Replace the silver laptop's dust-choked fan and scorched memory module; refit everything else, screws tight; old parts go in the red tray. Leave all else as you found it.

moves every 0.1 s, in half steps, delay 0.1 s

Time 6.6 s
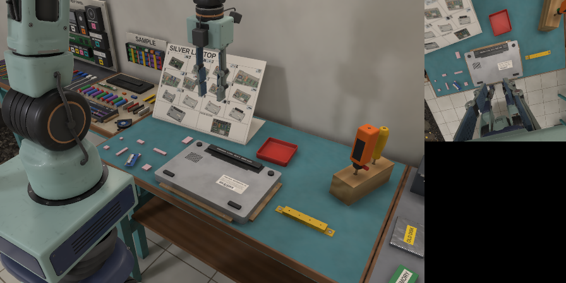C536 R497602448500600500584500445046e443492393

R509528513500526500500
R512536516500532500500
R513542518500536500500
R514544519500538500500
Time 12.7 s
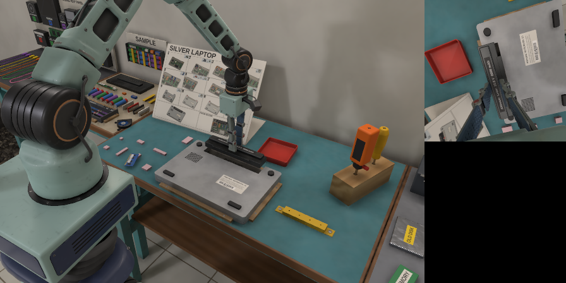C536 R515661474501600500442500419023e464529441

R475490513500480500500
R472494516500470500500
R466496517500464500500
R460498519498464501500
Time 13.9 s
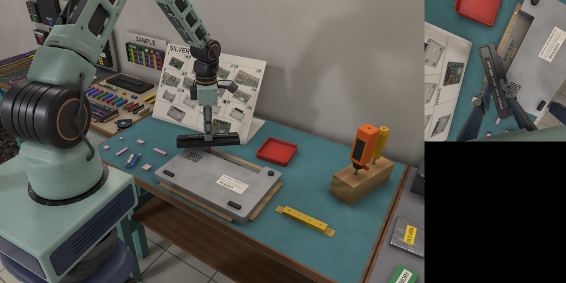C536 R492659486500600501512501401023e456524441

R459498522500464500500
R461496521500464500500
R461496521500464500500
R459498522500464500500
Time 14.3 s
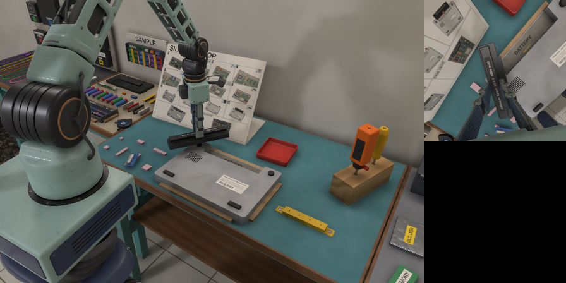C536 R483659491500600501539500408023e453523441

R459498522500464500500
R460498519500464500500
R461496521501464502500
R462498520501464502500
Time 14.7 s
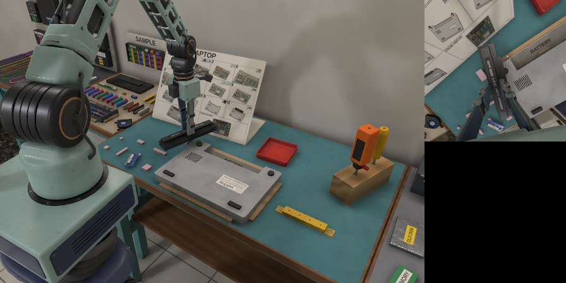C536 R475659495500600500560500420023e450523443

R467502516500466500500
R473506514500472500500
R478510511500480500500
R485518506500488500500
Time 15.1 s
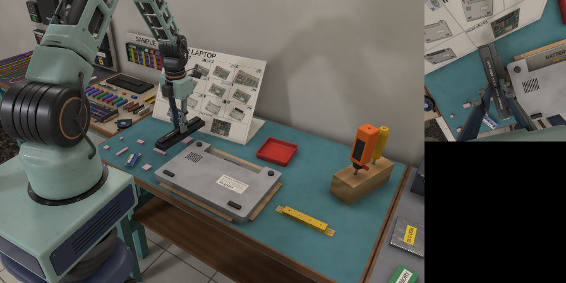C536 R468660499500600501579500439023e449524444

R491532504
R494542502
R497538500
R500524500500500500500
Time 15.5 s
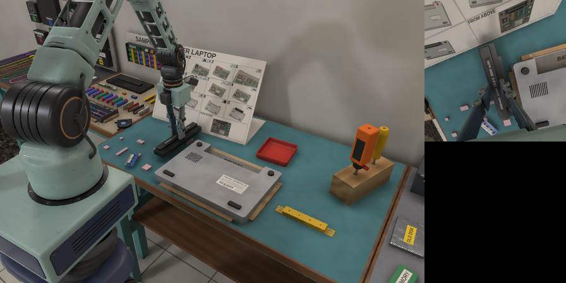C536 R466668500500600501581500442023e449529447

R502508499
R502502499
hold
hold
R500502500500500500521
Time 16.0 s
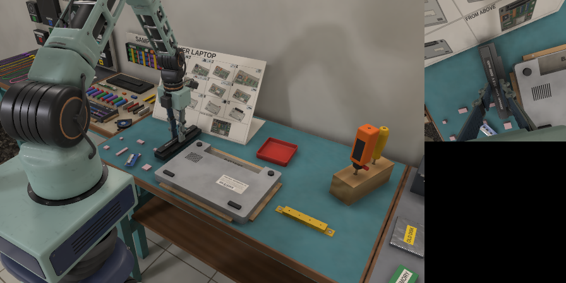C536 R466670500500600501581500442023e449531448

hold
R500500500
hold
hold
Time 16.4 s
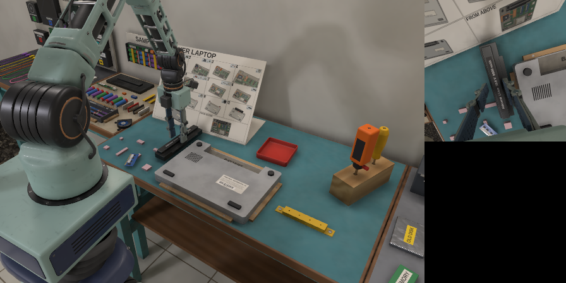C536 R466670500500600501581500442042e449531448

hold
R502486499
R505470496500500500493
R517462490
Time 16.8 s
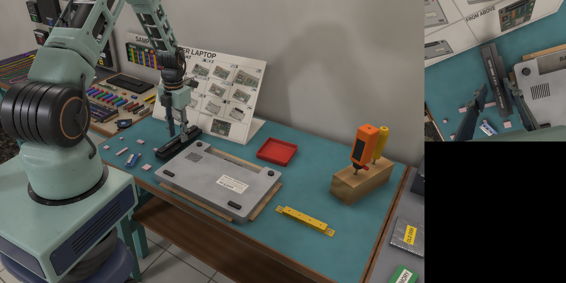C536 R466669500500600500581500442045e449531448

R533468481
R555480470
R571496461
R566508465
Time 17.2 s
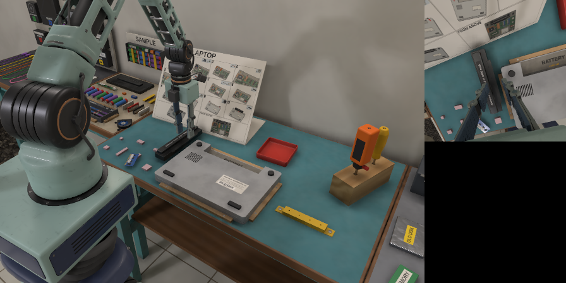C536 R475662494500600501581500442037e453525443

R549518472
R525526484
R510530493
R502528499
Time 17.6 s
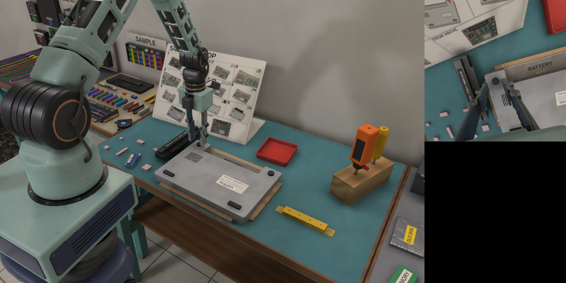C536 R484666489500600501581501442037e460527441

R500520500
R500510500
hold
hold
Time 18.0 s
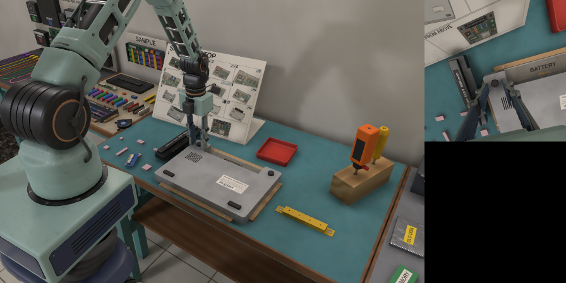C536 R484670489500600501581500442037e461530443

R500506500500498500490
R500504500500498500490
R500504500500500500490
hold
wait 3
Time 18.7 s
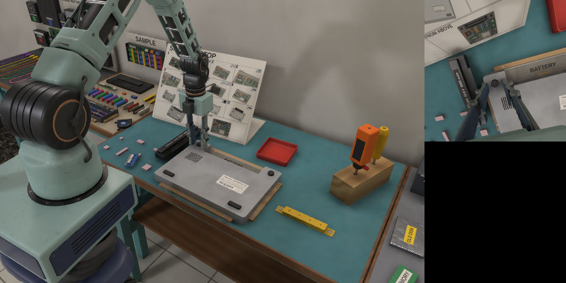C536 R484669489500600500582500442036e461530443

R498504501500500500472
hold
hold
hold
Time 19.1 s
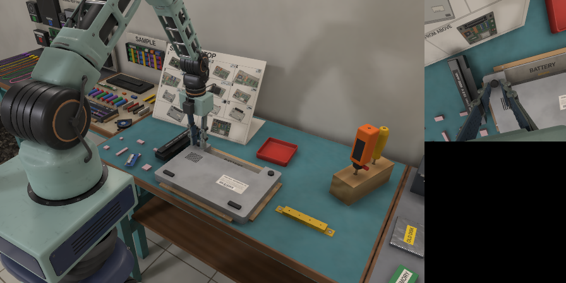C536 R485670489500600500581500442027e461530443

hold
hold
hold
hold
hold
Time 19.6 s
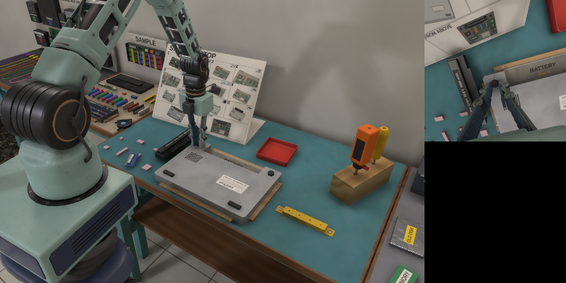C536 R484670489500600500581500442019e461530443

hold
hold
hold
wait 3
R498502501505500496500
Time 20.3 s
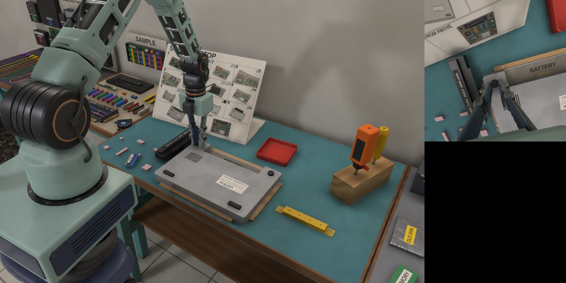C536 R484670489500600500581500442019e461530443

R497500500510500493500
R497500500514500492500
R499500498513500493500
R499494498508500494500
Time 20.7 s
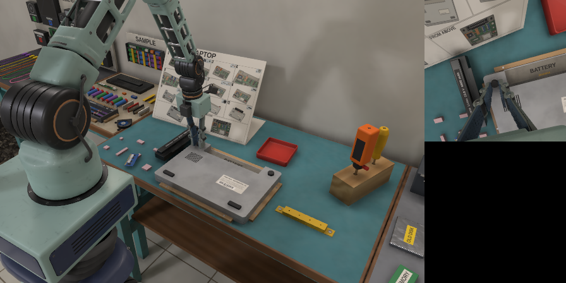C536 R484669489505600508582501442019e459527442

R499492498
R500492500
hold
hold
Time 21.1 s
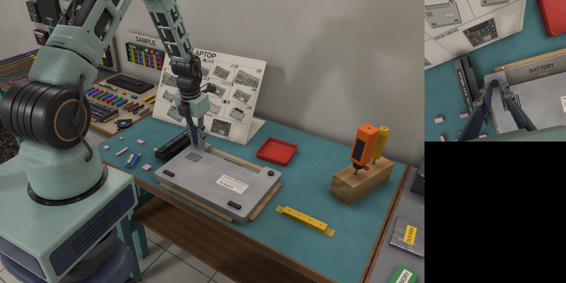C536 R484668489507599511582500442019e458525441

hold
R503488508498500501500
R510478520495500504500
R523482542490500507500
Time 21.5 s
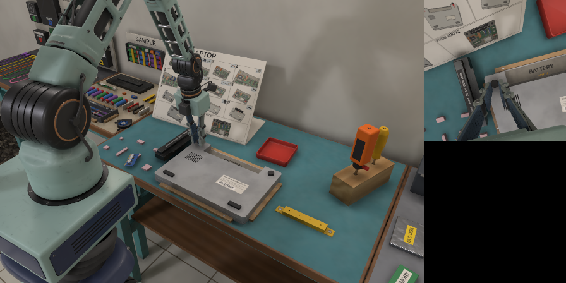C536 R485666490506599510582500442019e458525441

R535498561487500509500
R532516558490500510500
R522530541495502506500
R511542522
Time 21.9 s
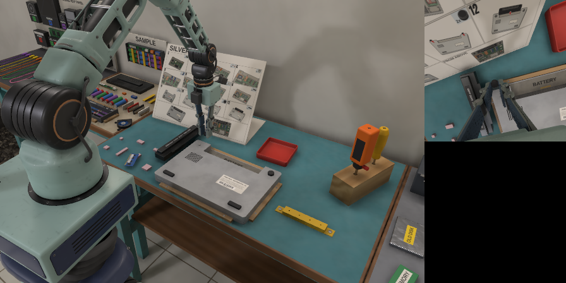C536 R491667501500600501581501442019e463534445

R503552508500500500500
R500544500
R500528500
R500514500
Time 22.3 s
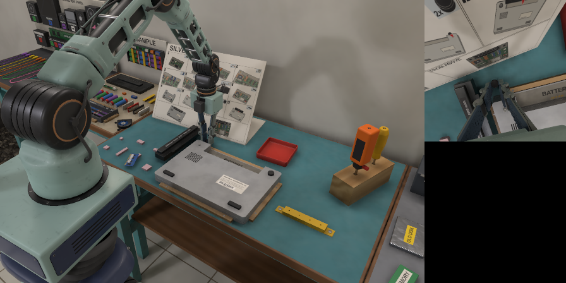C536 R492676503499600500581501442019e465543449

hold
hold
R500502500500500500515
R500500500
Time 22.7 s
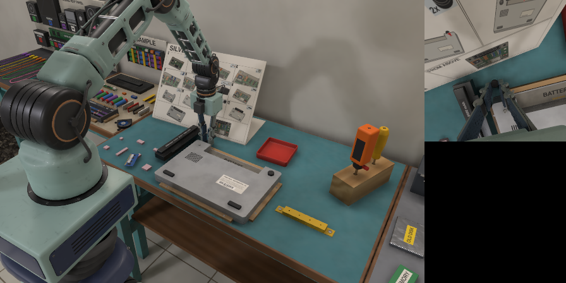C536 R492677503500600500581500442019e465544450

hold
R502500499
hold
hold
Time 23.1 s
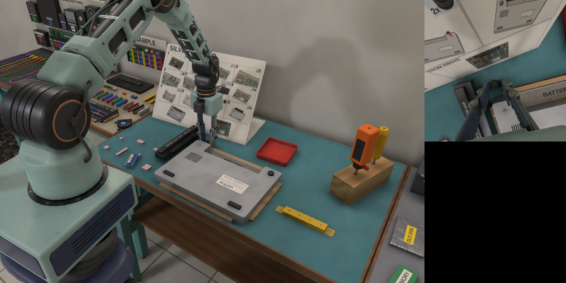C536 R492677503500600500581501442033e465544449

hold
R500480497
R504456495500500500504
R513436488
R524432475
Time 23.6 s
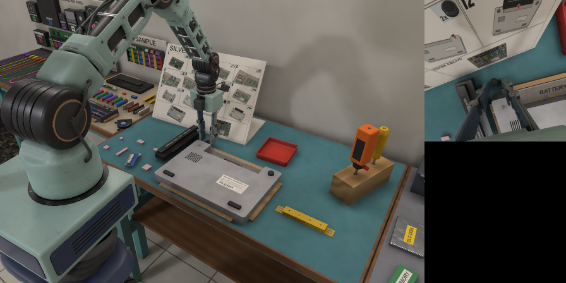C536 R492672503500600500581501442034e465540448

R542454455
R556480437
R568496426
R571498421
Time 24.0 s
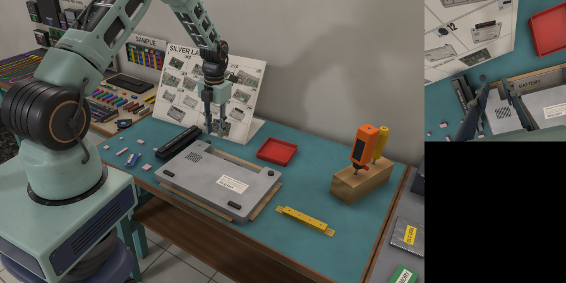C536 R501662493500600501581501442038e468531440

R571498421
R572500418
R572502418
R571500421
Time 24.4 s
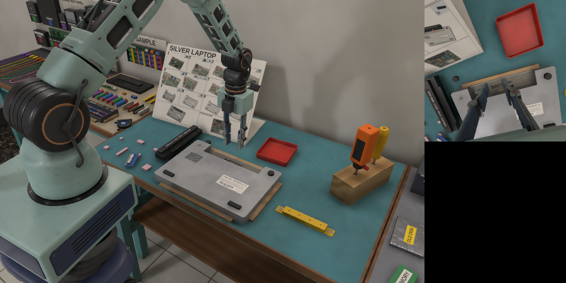C536 R516662476499600501581501442038e478528431

R571500421
R571500421
R564504429
R554510438
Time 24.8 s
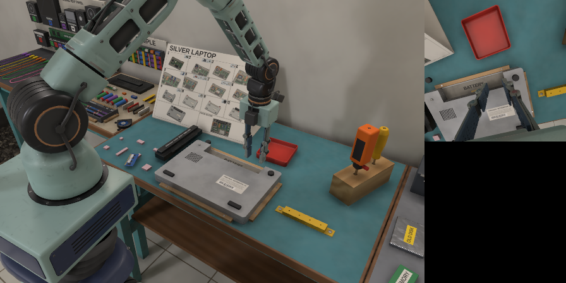C536 R532662458499600501581501442038e487528421

R535524460
R517534483
R504534495
R500526500
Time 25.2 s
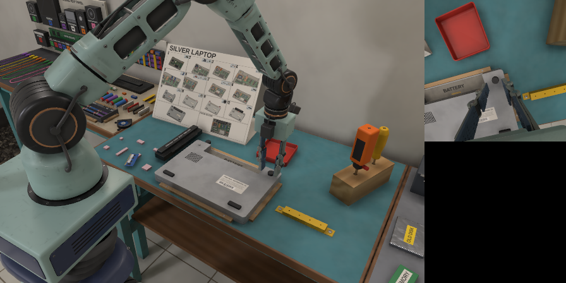C536 R540667449499600501581501442038e493532416

R500514500
hold
R501506502500498500500
hold
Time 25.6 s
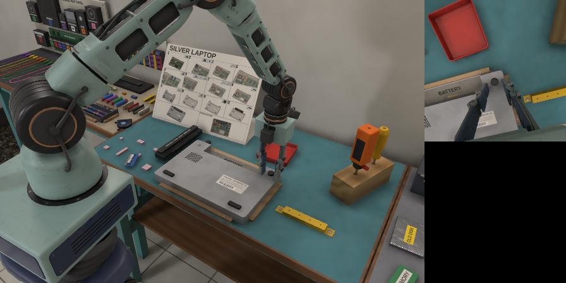C536 R541669449500600500581500442038e494534417

R500506500500500500490
R500504500500500500490
R501504502500500500490
R497504502500500500470
hold
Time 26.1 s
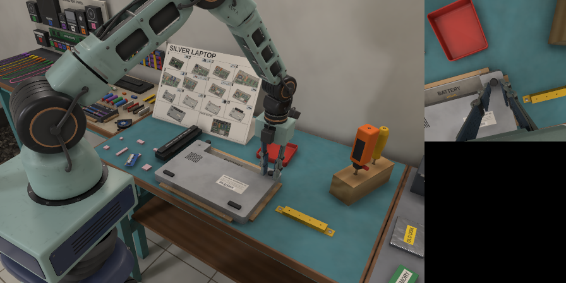C536 R541669449500600500581500442027e494534417

hold
hold
R498502501508500497500
R497502500513500493500
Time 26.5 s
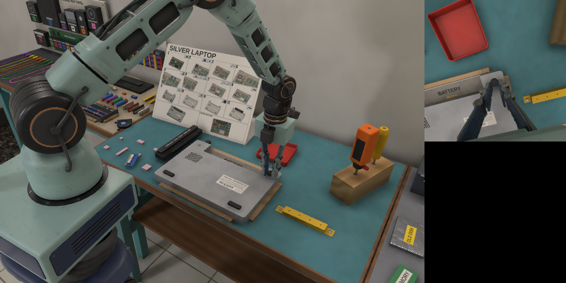C536 R541670449500600500581500442019e494534417

R497500500513500491500
R499500498511500492500
R499494498506500495500
R500490500
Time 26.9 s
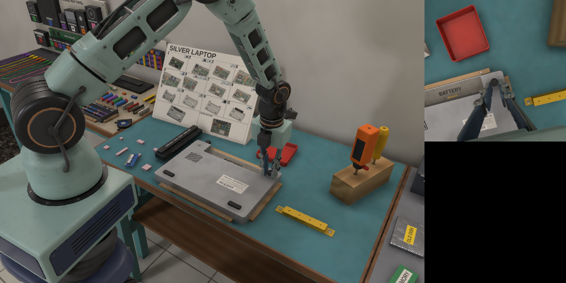C536 R540669449506599509581500442019e494530413

hold
R500498500
hold
hold
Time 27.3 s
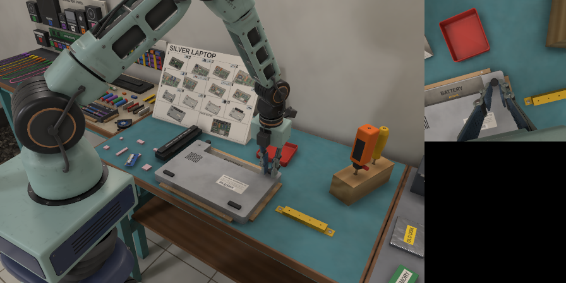C536 R540668449507599510581500442019e494529412

R508488494498500501500
R519478486497500502500
R544482468493500507500
R562496455490500510500
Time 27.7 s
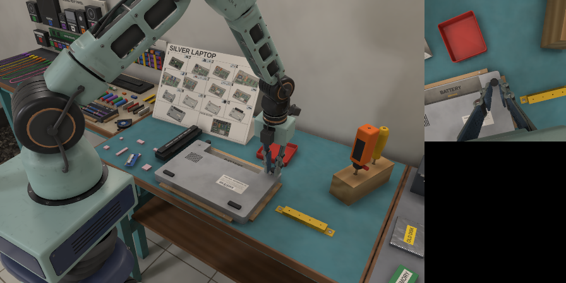C536 R543665446505600508581500442019e494528411

R557512456489500508500
R543526467492500506500
R523544484494500502500
R508554494
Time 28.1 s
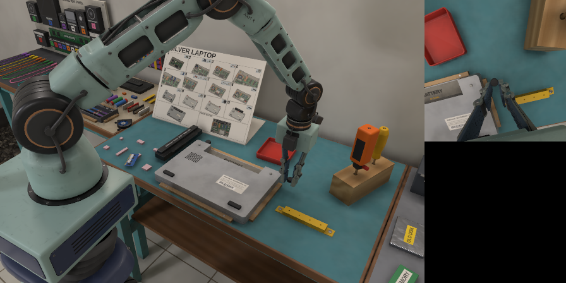C536 R554667439499600502581502442019e500536409

R500548500
R500530500
R499514498
hold
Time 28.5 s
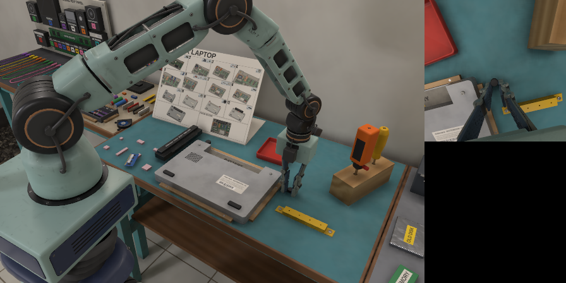C536 R555677438500600500581500442019e503543411

hold
R500502500501500502515
R500498500
hold
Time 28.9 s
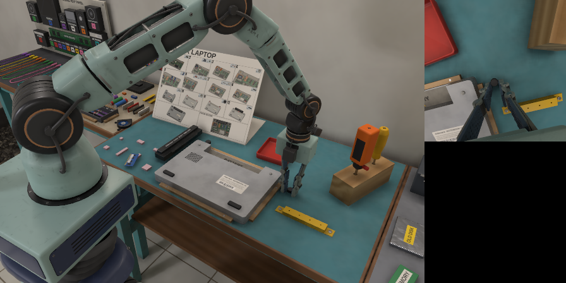C536 R555677438499600501581501442025e503543410

hold
hold
R502480499500500500540
R508456497502502499500
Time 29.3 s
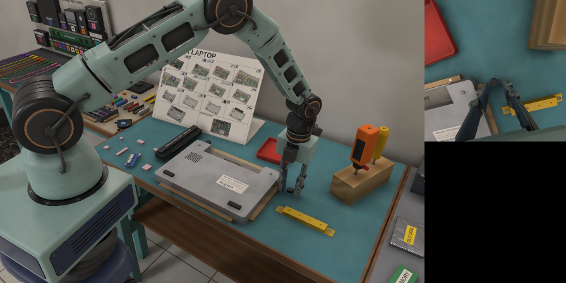C536 R555676438499600501581501442035e503542410

R524430492505508494500
R542416487509516489500
R551410482511518487500
R553410481513518488500
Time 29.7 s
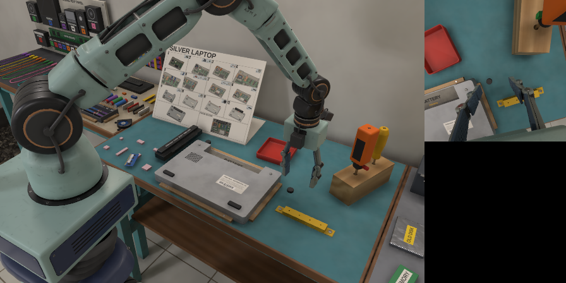C536 R561661436506600505576499436074e500533406

R555408480513518488500
R553410481512518486500
R554410483512518486500
R553412484511518487500
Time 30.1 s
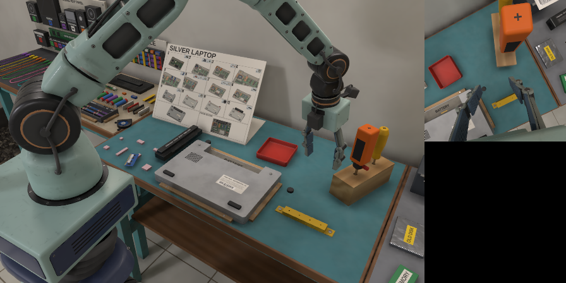C536 R571643432515598513568499427074e496523397

R557414486511518487500
R558422495511518487500
R557440508507512493500
R559454519505504496500
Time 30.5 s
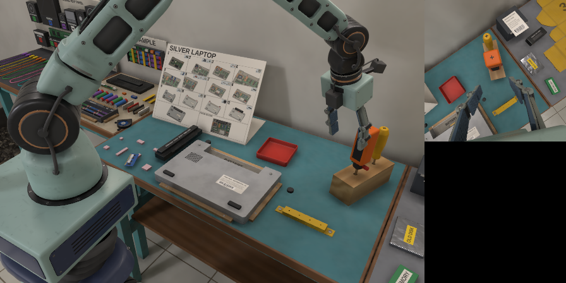C536 R585623429527594518556500417074e492517393

R545476522502500499500
R530486518
R513494511
hold
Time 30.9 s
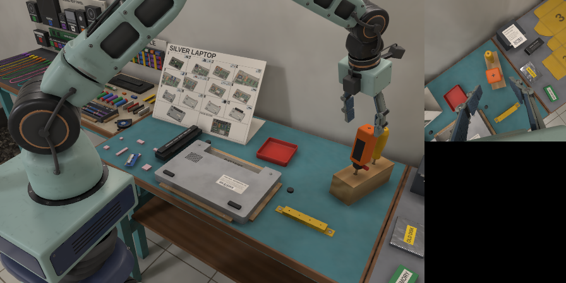C536 R593617434528594519556500417074e496522395

hold
hold
hold
R502518503500502500500
R506538505
